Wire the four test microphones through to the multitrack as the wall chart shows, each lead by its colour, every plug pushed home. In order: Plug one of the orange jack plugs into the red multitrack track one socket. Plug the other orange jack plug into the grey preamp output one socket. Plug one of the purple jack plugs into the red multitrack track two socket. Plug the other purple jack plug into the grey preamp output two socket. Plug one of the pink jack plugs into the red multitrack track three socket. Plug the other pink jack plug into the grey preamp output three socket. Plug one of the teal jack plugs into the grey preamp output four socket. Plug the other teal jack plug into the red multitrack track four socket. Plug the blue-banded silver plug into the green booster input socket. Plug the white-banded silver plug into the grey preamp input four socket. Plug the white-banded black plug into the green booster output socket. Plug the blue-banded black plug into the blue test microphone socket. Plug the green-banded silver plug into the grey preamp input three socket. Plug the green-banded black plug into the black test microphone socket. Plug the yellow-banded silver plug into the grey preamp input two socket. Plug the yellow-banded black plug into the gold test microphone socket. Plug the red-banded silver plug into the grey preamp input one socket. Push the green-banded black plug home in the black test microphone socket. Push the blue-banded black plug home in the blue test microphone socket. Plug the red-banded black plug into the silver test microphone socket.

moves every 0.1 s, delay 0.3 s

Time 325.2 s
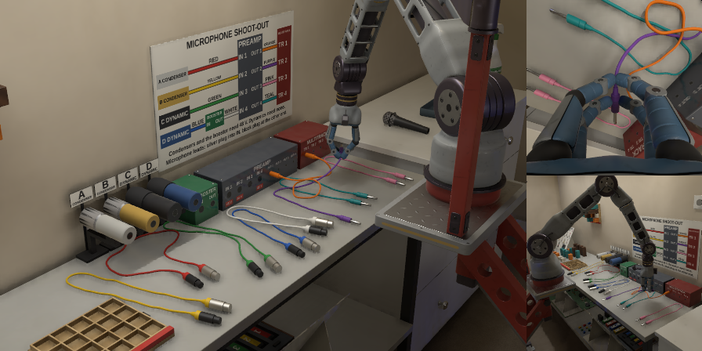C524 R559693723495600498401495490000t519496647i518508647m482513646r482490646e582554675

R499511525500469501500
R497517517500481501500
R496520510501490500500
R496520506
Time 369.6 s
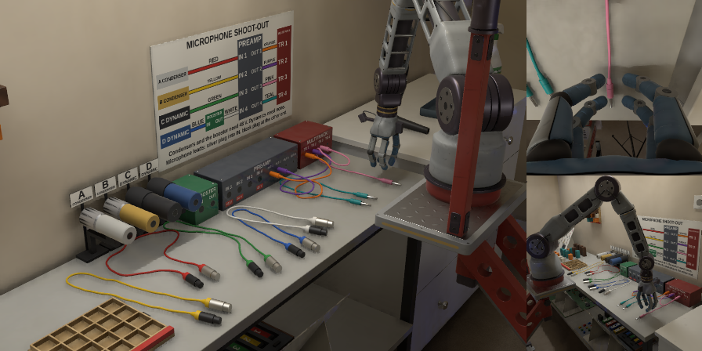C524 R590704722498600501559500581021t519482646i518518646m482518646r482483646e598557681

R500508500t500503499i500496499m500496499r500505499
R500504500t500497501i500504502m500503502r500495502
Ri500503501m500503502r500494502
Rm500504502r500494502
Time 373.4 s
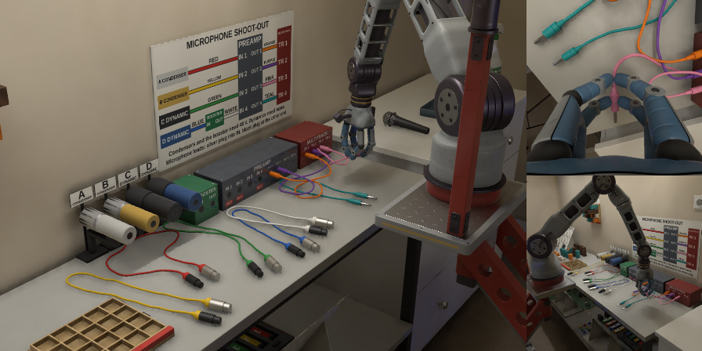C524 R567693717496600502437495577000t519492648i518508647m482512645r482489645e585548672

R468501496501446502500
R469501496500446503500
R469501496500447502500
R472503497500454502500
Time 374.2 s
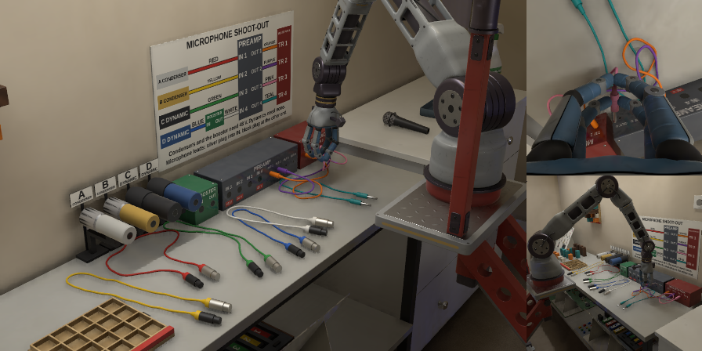C524 R540694713493600494424491435000t519494647i518506647m482512645r482489645e570555670

R495520503500498500500
R496516503
R497512502
hold
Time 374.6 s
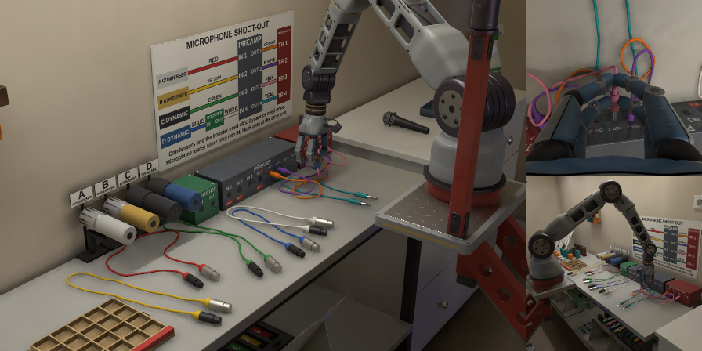C524 R536701714493599492438490422000t519494647i518506647m482512645r482489645e566562673

R500502500
hold
hold
R499500501500500499500
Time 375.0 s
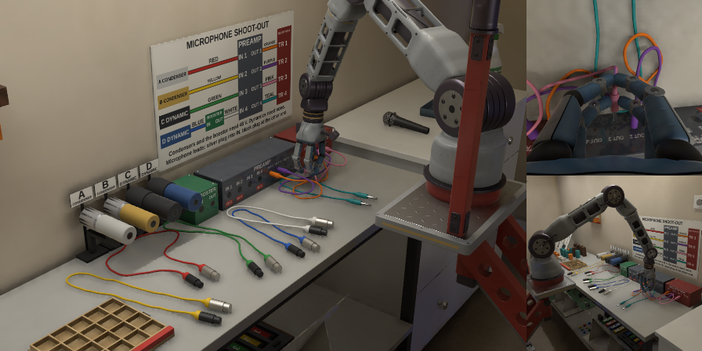C524 R535705714494599492439490422000t519494647i518506647m482512645r482489645e565564674

R497499503499500498500
R496499504498499498500
R495499506498499498500
R494500506
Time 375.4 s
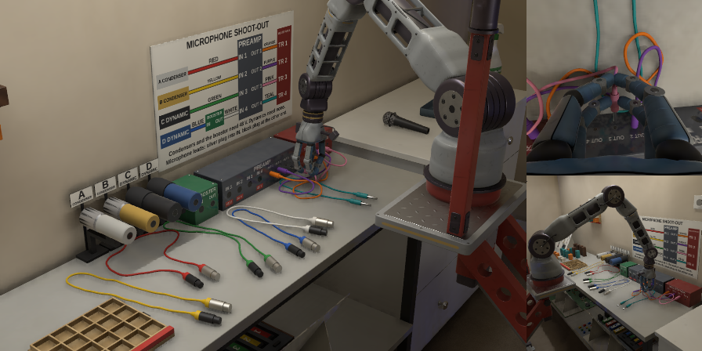C524 R534705714495600492439490422000t519494647i518506647m482512645r482489645e565564674

R492500506
R492500506
R493500506
R494500505
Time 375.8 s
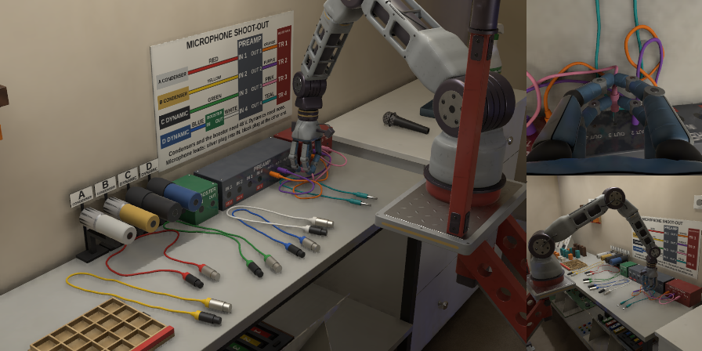C524 R532705717497599489439490421000t519494647i518506647m482512645r482489645e563567675

R495500503
R497500502
hold
hold
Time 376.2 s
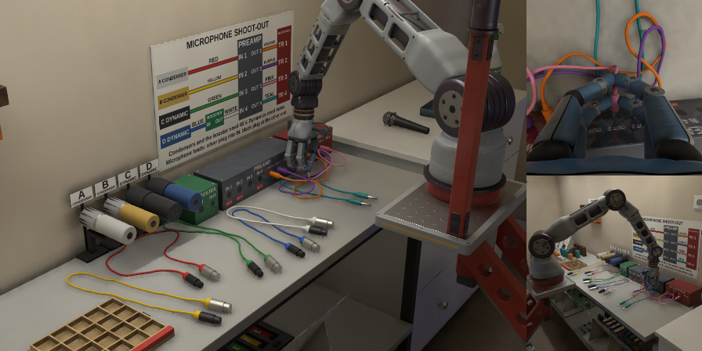C524 R529705719497599489439490421000t519495647i518506647m482512645r482489645e562569675

hold
R497500502
R495500504
R493500506
R491500507
R490499508r500522489
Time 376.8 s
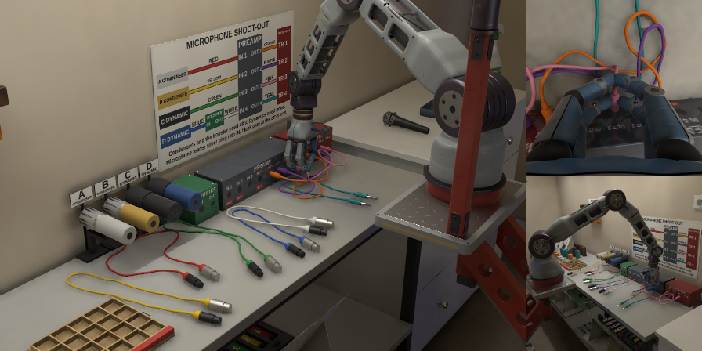C524 R529705719497599489439490421000t519495647i518506647m482512645r482489645e562569675

R488499509
R489499509
R492500507
R494500505
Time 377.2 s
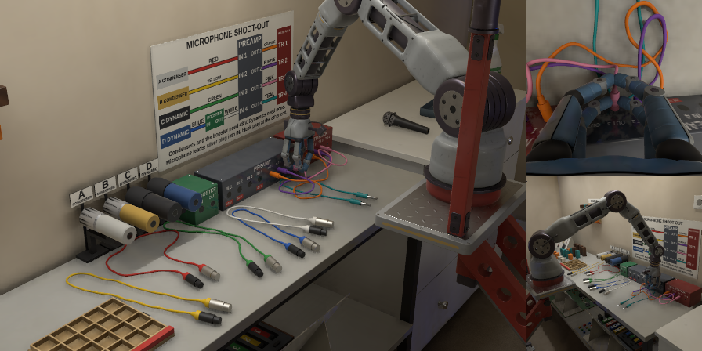C524 R527705721498599489439490421000t519495647i518506647m482512645r482489645e561571676

hold
hold
R496499503
R498500501
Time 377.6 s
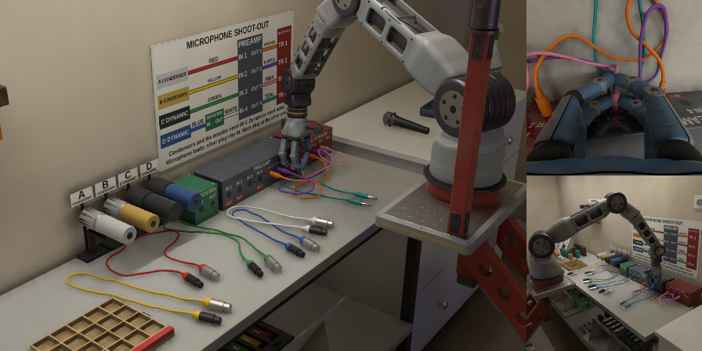C524 R525705722498599489439490421000t519495647i518506647m482512645r482489645e560573676

R500500500
R502500499
R502500498
hold
hold
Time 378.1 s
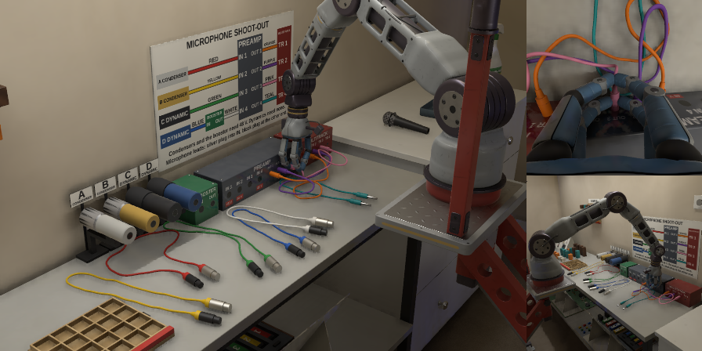C524 R525705722497599489439490421000t519495647i518506647m482512645r482489645e560572676

Rt499519489i500473484
Rt499512493i500482489m500485493r500515493
Rt500497498i500500497m500498499r500501499
Rt500487500i500512500m500507502r500492502
Rt499486500i500514500m500508502r500491502
Ri500513501m500509502r500491502
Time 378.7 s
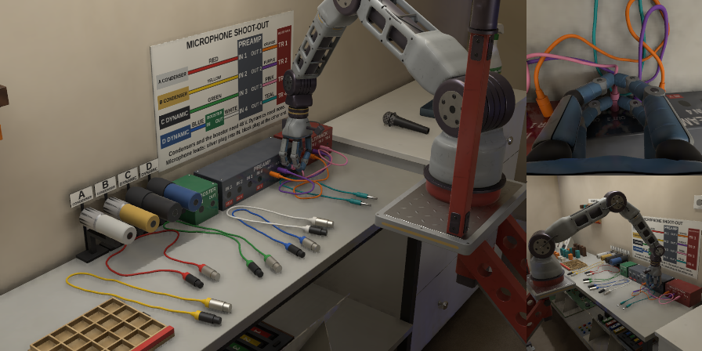C524 R525705722497599490439490421000t519494647i518506647m482512645r482489645e560571676

Rt500496500i500506500m500504500r500496501
Rm500501500r500499500
hold
R500495500
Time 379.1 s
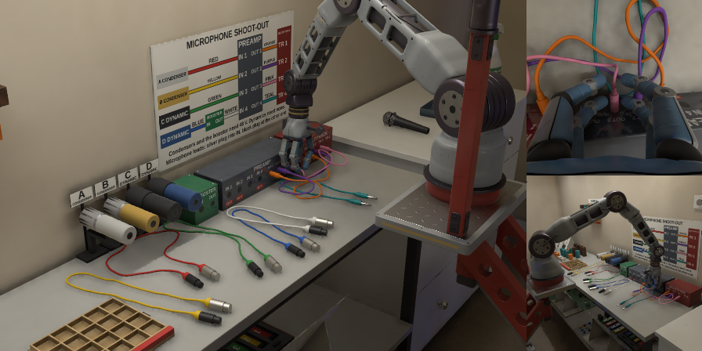C524 R526705721497599490439490421022t518480647i518519646m482519647r482481647e561571676

R501490499
R502483498
R503480497500501500500
R505479496500506500500
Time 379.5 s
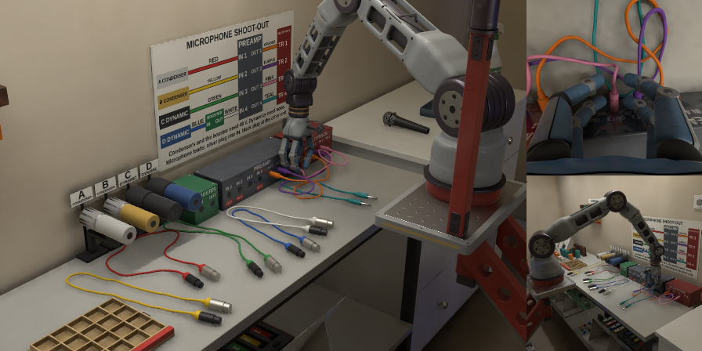C524 R526704721497599490439490421025t519480647i518520646m482520647r482480647e561571676

R508481494501513500500
R512487489501525499500
R515493484501535499500
R518498481501544499500
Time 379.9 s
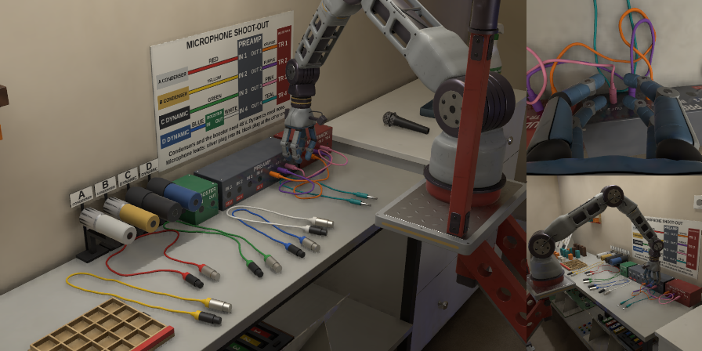C524 R528696720496599490435490425025t519480647i518520646m482520647r482480647e563564673

R520499479501550499500
R520500479501552498500
R521500478500552498500
R521500478500553498500
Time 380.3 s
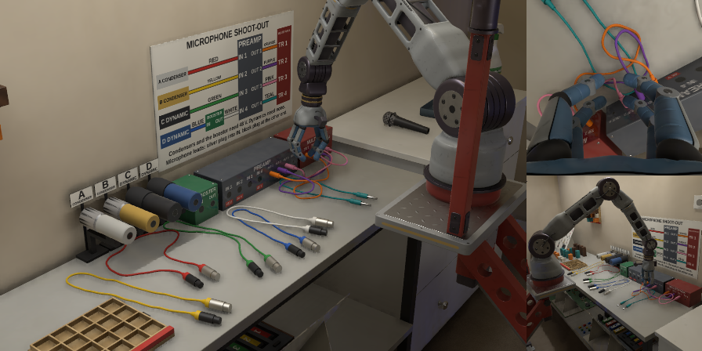C524 R534693713493600495405492469025t519480647i518520646m482520647r482480647e567556669

R521500479500553498500
R520500479499553497500
R520499479499553498500
R520500479499553498500
